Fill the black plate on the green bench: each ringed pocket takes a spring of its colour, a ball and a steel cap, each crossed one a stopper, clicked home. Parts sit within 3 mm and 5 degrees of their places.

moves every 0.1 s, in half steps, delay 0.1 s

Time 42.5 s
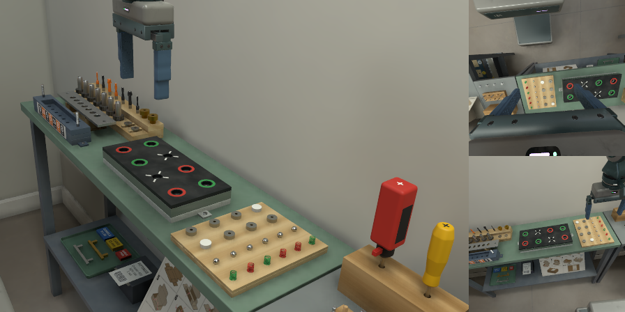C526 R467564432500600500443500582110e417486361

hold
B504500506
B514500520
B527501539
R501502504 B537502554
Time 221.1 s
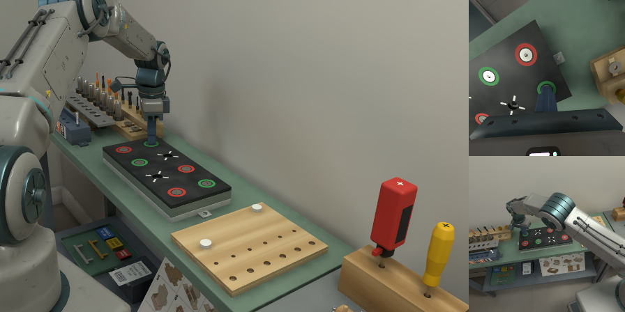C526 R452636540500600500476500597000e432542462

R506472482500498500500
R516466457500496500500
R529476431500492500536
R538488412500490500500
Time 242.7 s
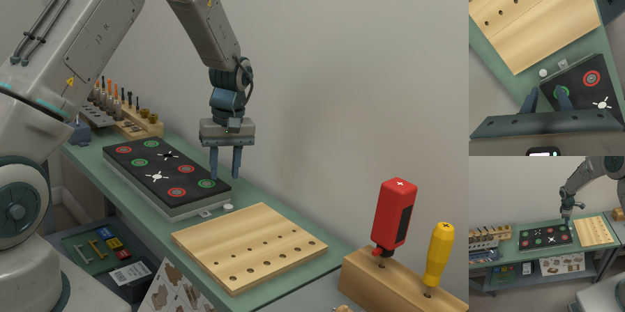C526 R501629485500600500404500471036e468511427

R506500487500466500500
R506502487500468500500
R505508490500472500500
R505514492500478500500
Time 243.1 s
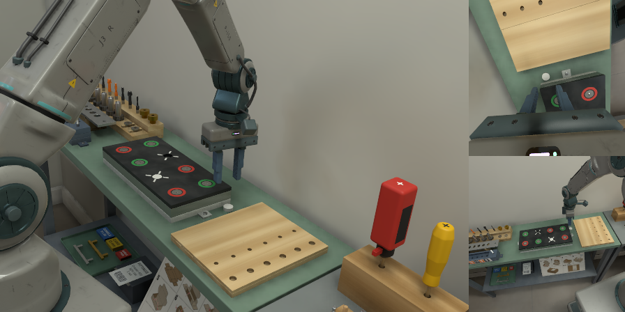C526 R502630482500600500414500448036e471511424

R501516495500486500500
R501516497500494500500
R502512499500498500500
R502508499
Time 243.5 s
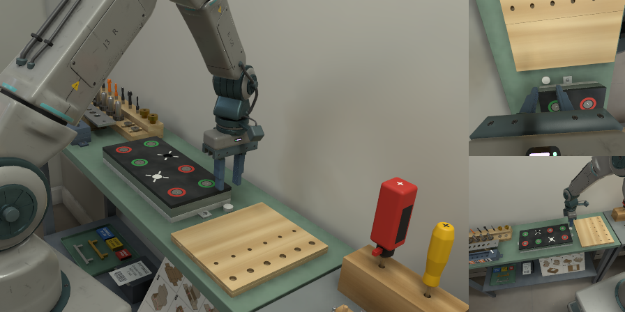C526 R503633481500600500420500441036e473512425

hold
R500502500
hold
hold
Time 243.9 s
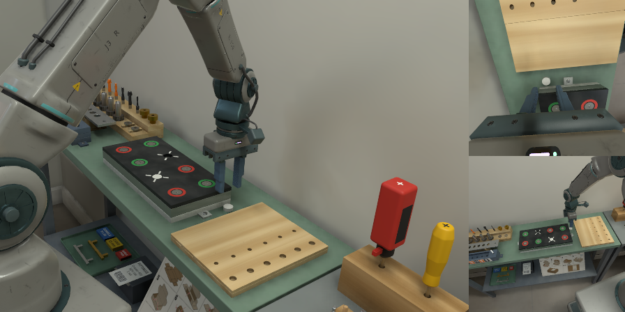C526 R503634481500600500420500441036e473513425

hold
hold
hold
hold
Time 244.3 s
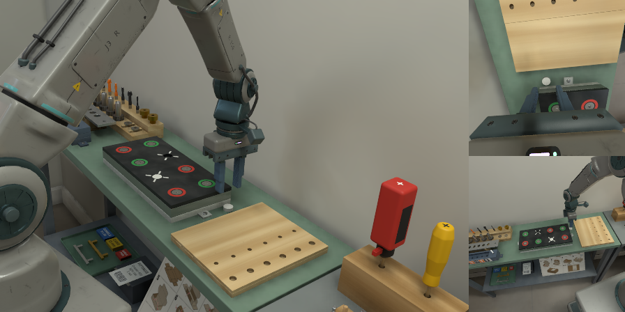C526 R503634481500600500420500441036e473513425

hold
hold
hold
hold
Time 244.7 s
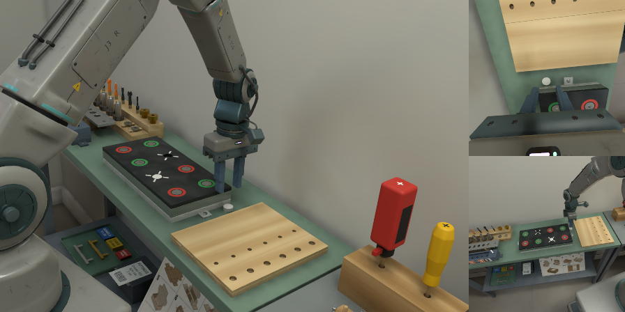C526 R503634481500600500420500441036e473513425

hold
hold
hold
hold
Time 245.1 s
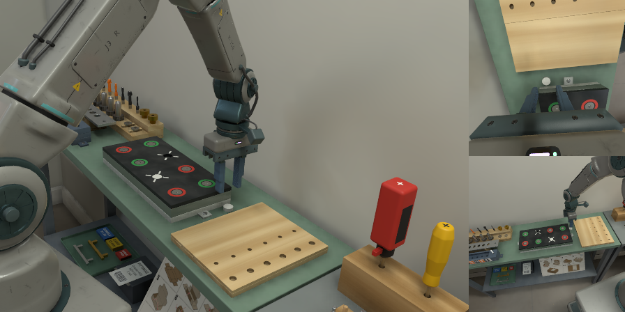C526 R503634481500600500420500441036e473513425

hold
hold
hold
R502506499
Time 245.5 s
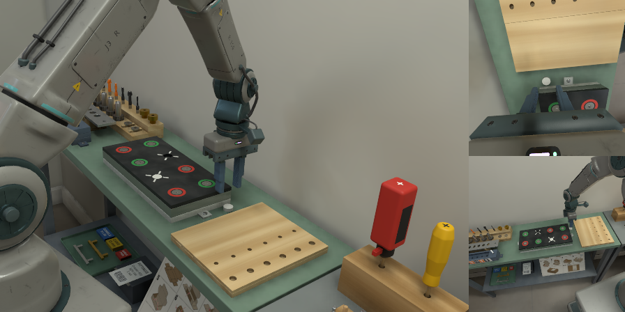C526 R503634481500600500420500441036e473513425

R502514499
R502526499
R502534499
R503538501
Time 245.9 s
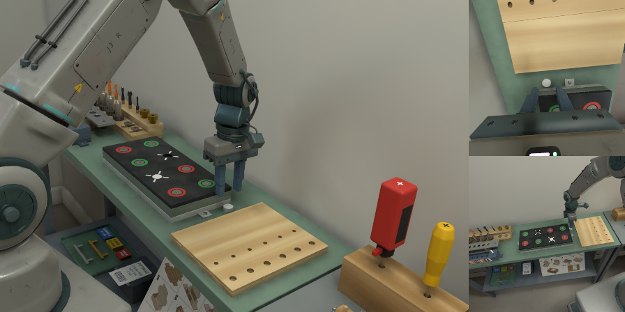C526 R503638481500600500420500441036e475515427

R500538500
R500528500
R500518500
hold
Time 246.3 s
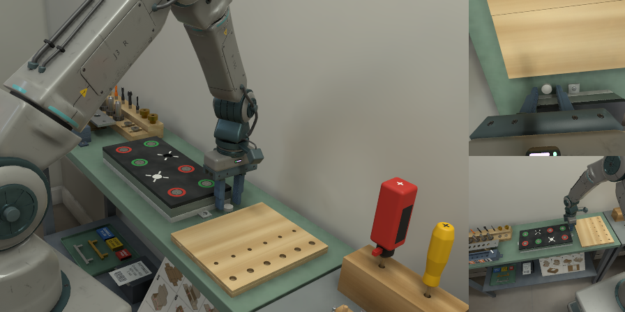C526 R503645481500600500419500441036e477519430

hold
R500500500500500500476
hold
hold
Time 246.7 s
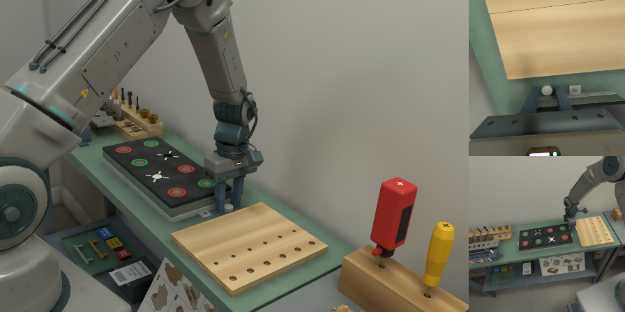C526 R503646481500600500419500441020e477519430

hold
hold
hold
R500488500
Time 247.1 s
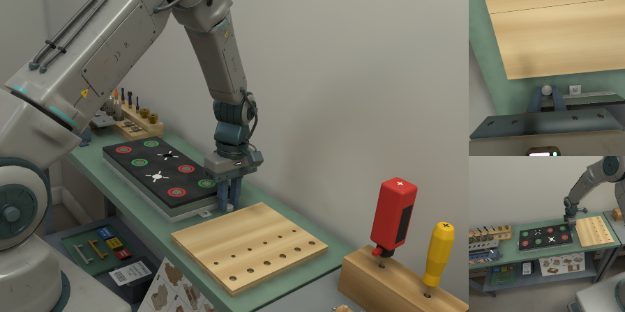C526 R503646481500600500419500441020e477519430

R500474500
R499458498
R499448498
R498444501500502500500
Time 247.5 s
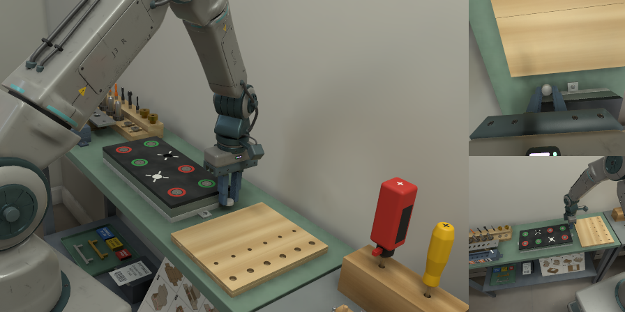C526 R503639481500600500420500441020e474515426

R494450506500506500500
R488464514500516500500
R479480524500524500500
R472492531498532501500
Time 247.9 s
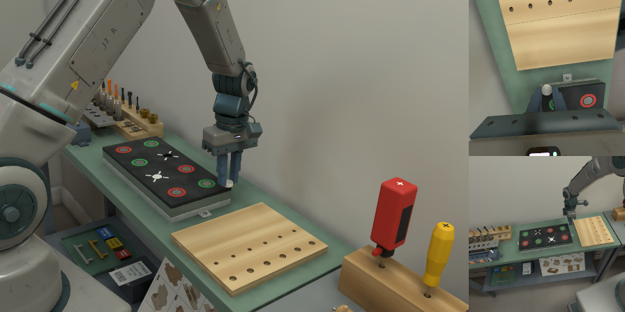C526 R501630483500600500415500448020e470511425

R469500533500536500500
R470502535500536500500
R470500535500536500500
R469500533500536500500
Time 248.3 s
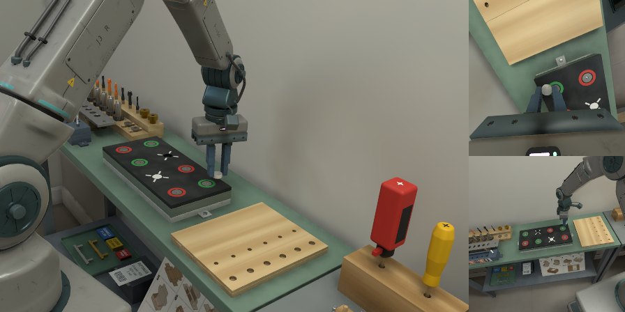C526 R495629490500600500404500472020e465512431

R467500534500536500500
R470500535500536500500
R470500535500536500500
R470498535500536500500
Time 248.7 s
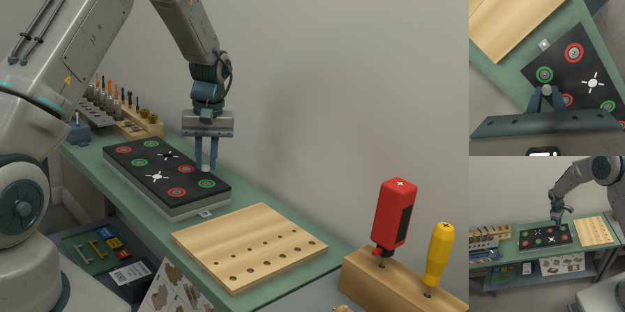C526 R488629498500600500400500499020e459514436

R469498533502536499500
R469500533502536499500
R470500535500536500500
R470500535500536500500
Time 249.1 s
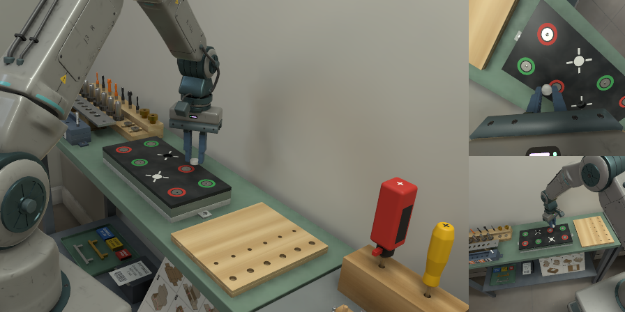C526 R481629505500600500404500526020e453517441

R470500535501536502500
R469500533501536502500
R469500533500536500500
R470500535500536500500
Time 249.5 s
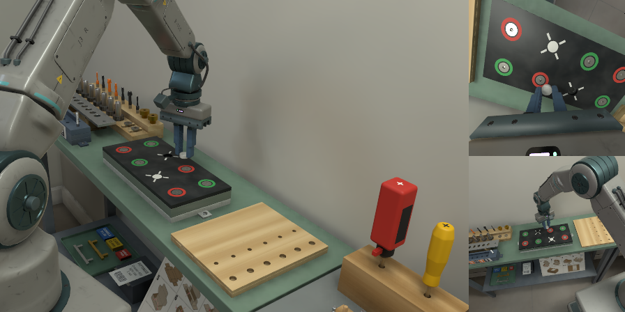C526 R474629513500600500414500552020e448520445

R470500535500536500500
R470500532500534500500
R471502529500532500500
R478504525502526499500
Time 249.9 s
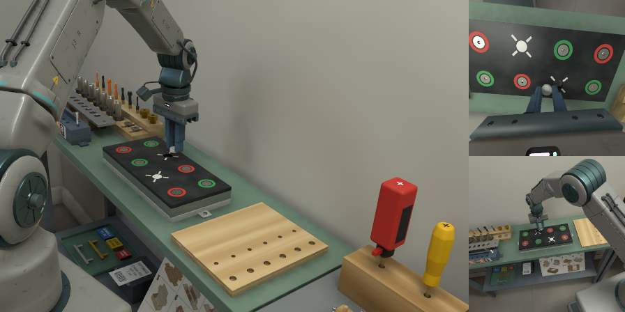C526 R468630520500600500431500573020e443524450

R485508518502518499500
R494510509500510500500
R497510502e491508508
R500506500
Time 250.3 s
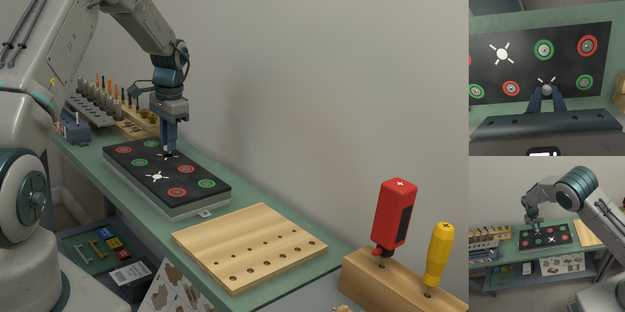C526 R465631523500600500440500580020e440526452

R500504500500500500500
hold
hold
hold
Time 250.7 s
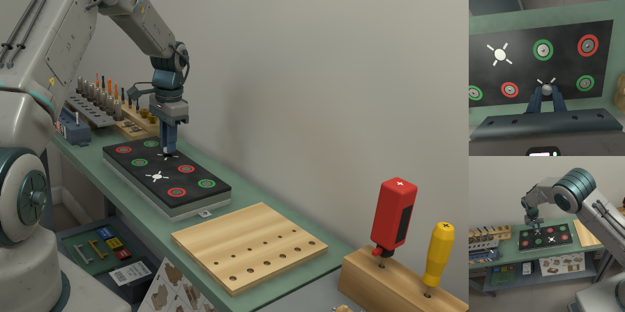C526 R465632523500600500440500580020e440526452

hold
hold
hold
hold
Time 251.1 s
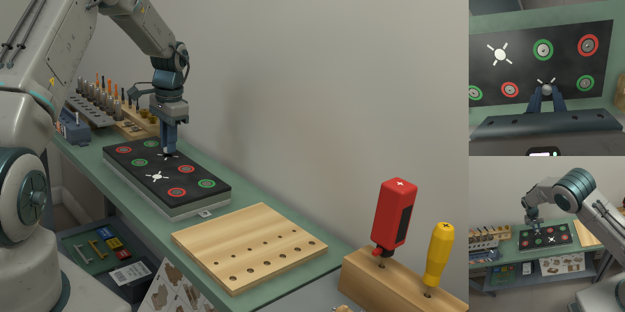C526 R465632523500600500440500580020e440526452

hold
hold
hold
hold
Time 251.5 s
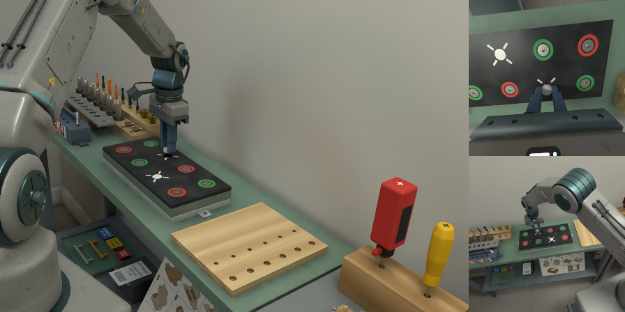C526 R465632523500600500440500580020e440526452

hold
hold
hold
hold
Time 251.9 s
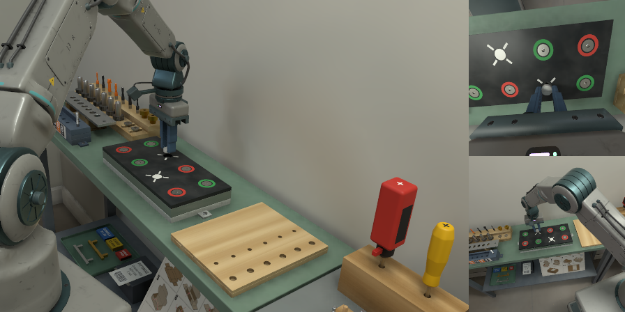C526 R465632523500600500440500580020e440526452

hold
hold
hold
hold
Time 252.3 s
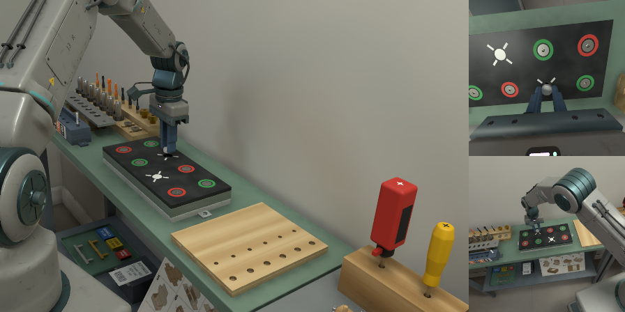C526 R465632523500600500440500580020e440526452

hold
hold
hold
hold
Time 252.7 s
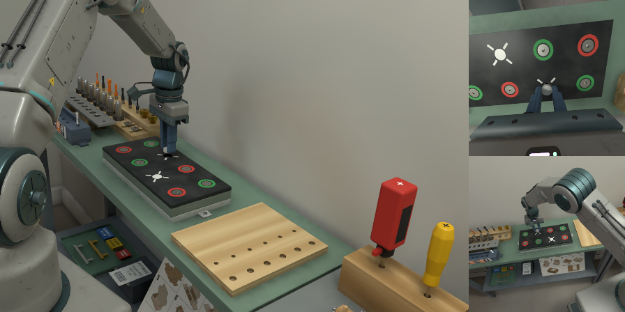C526 R465632523500600500440500580020e440526452

hold
hold
hold
hold
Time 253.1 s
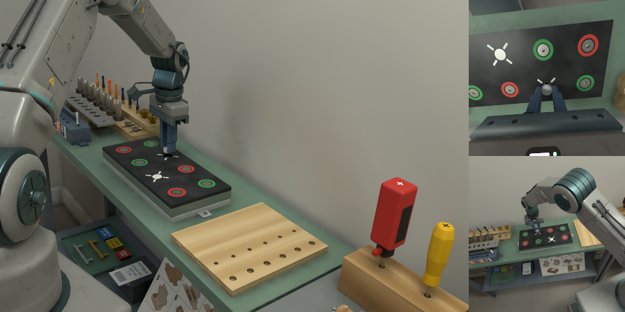C526 R465632523500600500440500580020e440526452

hold
hold
hold
hold
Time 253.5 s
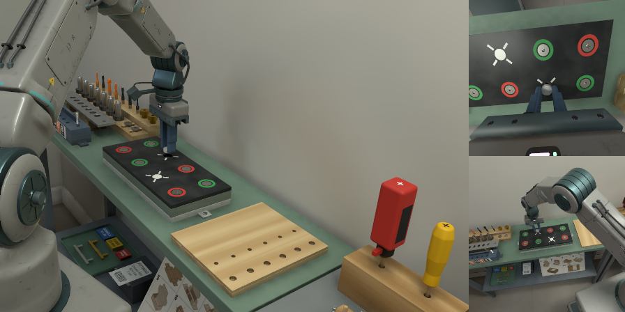C526 R465632523500600500440500580020e440526452

hold
hold
hold
hold
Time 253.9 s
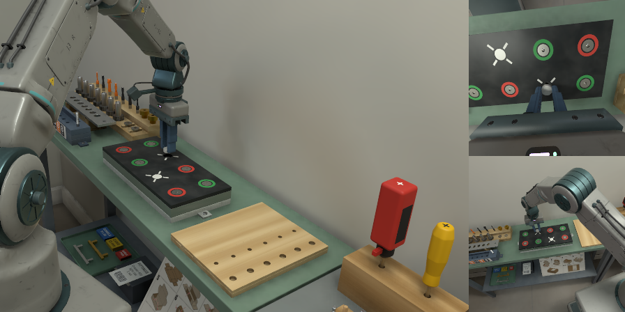C526 R465632523500600500440500580020e440526452

hold
hold
hold
hold
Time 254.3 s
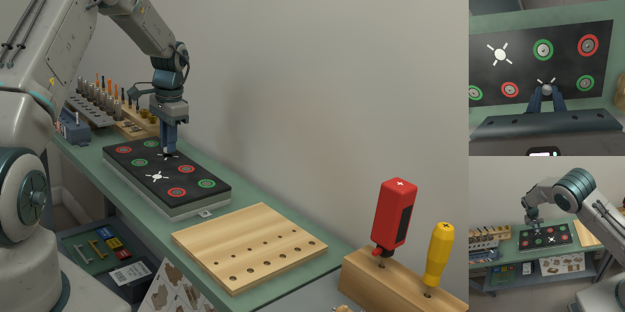C526 R465632523500600500440500580020e440526452

hold
hold
hold
hold
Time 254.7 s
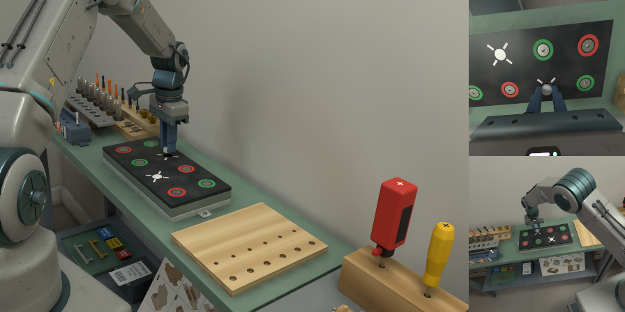C526 R465632523500600500440500580020e440526452

hold
hold
hold
hold
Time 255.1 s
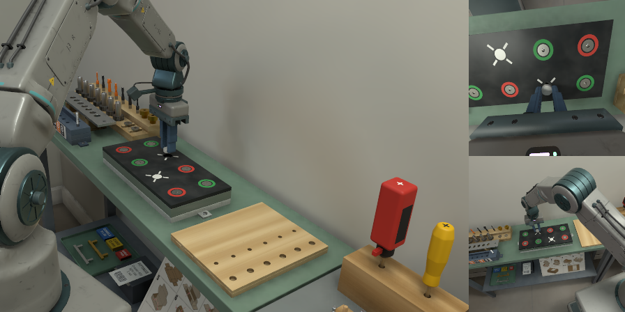C526 R465632523500600500440500580020e440526452

hold
hold
hold
hold
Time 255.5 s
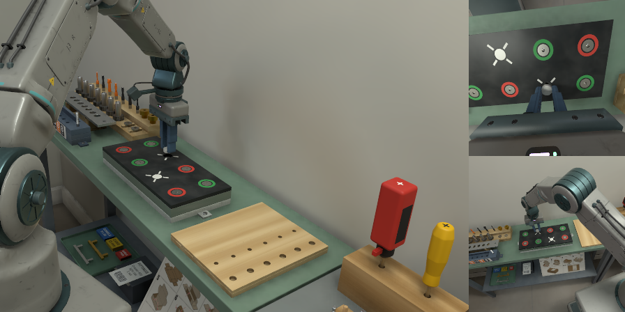C526 R465632523500600500440500580020e440526452

hold
hold
hold
hold
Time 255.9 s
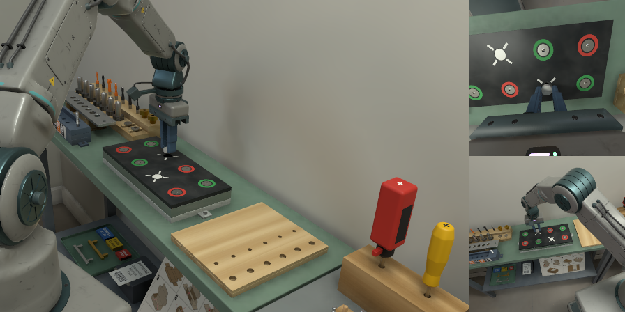C526 R465632523500600500440500580020e440526452

hold
R500500500500502500500
R500506500500506500500
R500510500500508500500
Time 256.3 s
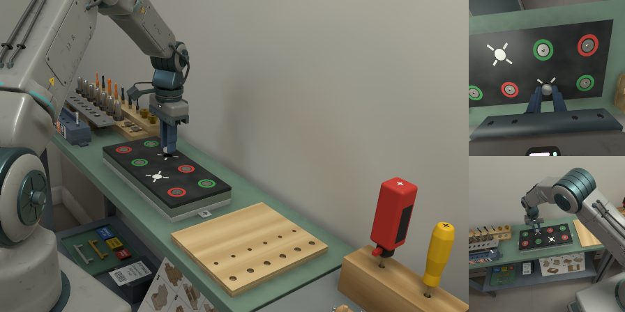C526 R465632523500600500441500581020e440527452

R500512500500514500500
R500510500500522500500
R500508500500528500500
R500506500500532500500
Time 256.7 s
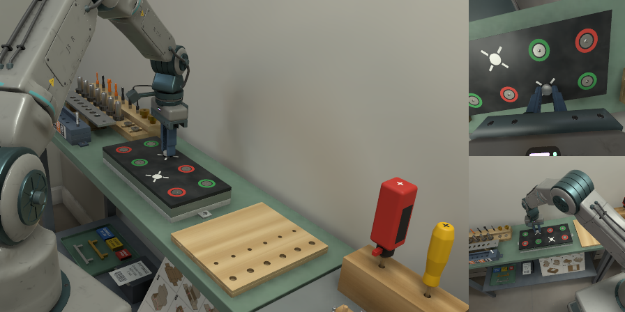C526 R465635523500600500453500588020e439528453

R500506500500534500500
R500504500500532500500
R500502500500520500500
hold
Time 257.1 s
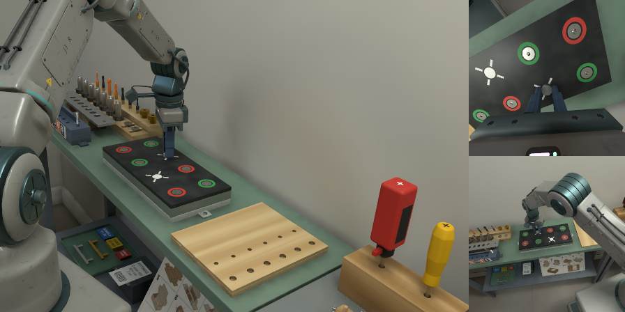C526 R465636524500600500474500597020e437529454

hold
R500500500500500500510
R500500500500500500509
hold
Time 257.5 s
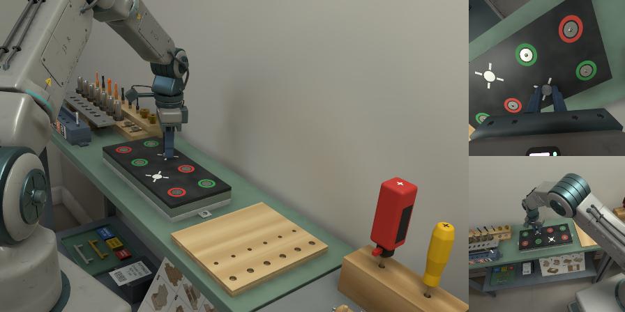C526 R465636524500600500476500597030e437529454

hold
hold
hold
R502494499
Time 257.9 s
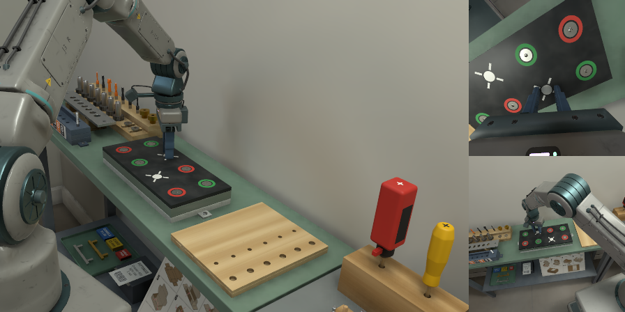C526 R465636524500600500476500597029e437529454

R501490497500500500471
hold
hold
hold
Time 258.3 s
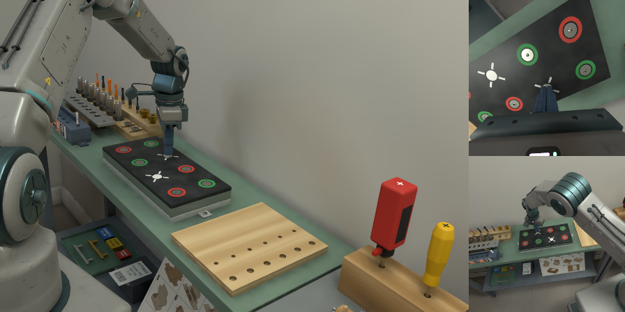C526 R465635523500600500476500597000e437528454

hold
R500504500
R500510500
R500514500
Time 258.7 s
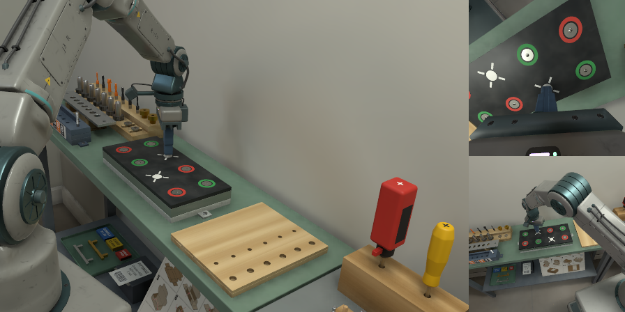C526 R465635523500600500476500597000e437529454

R500516500
R500522500
R500526500
hold
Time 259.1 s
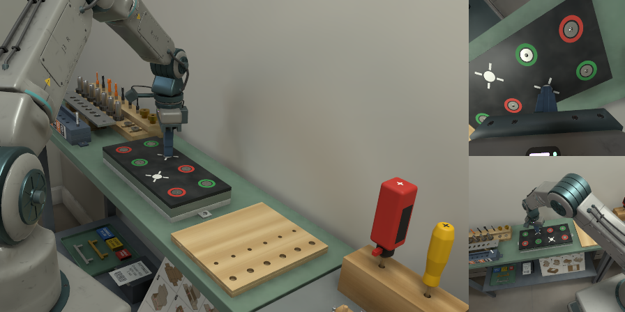C526 R465636523500600500476500597000e437529455

hold
R500512500
R500498500
R499472498500498500500
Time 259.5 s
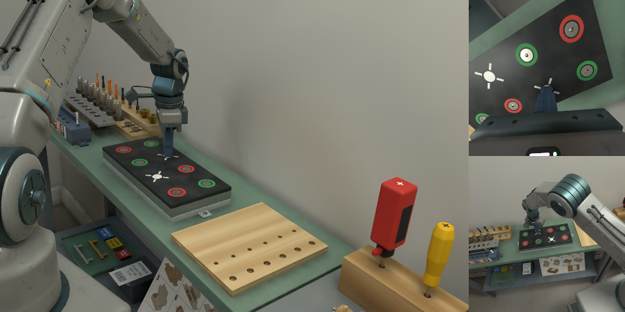C526 R465636523500600500476500597000e437529454

R500442496500494500540
R499422491501488502540
R500418488500482500540
R501418486500480500540
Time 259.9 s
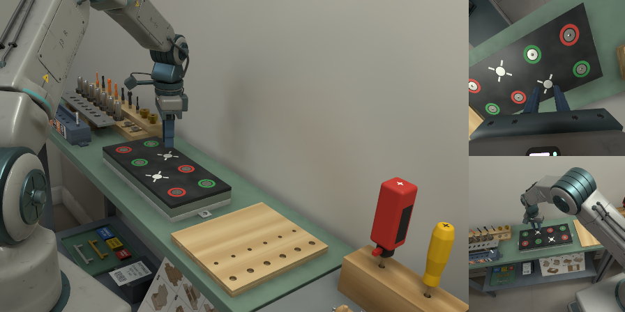C526 R465623522500600500469500595051e437521448

R499424487500480500540
R499436487500480500530
R499452487500478500500
R499472487500478500500
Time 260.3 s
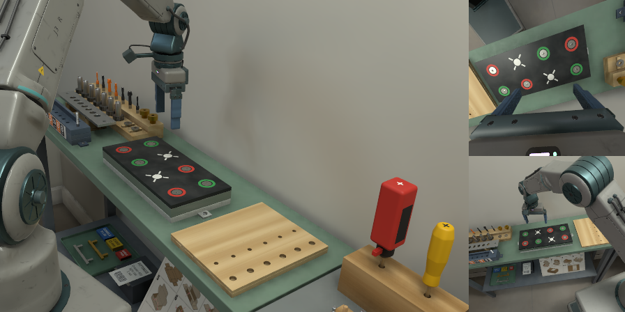C526 R465608519500600500455500589110e437513442

R499490487500480500500
R500498488500484500500
R499500491500488500500
R500500496500492500500
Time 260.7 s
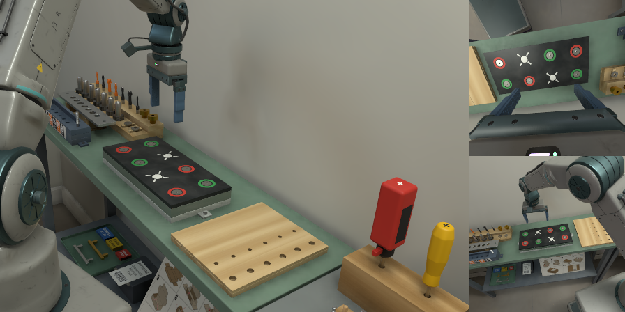C526 R464606517500600500443500582110e438511439

hold
hold
hold
hold
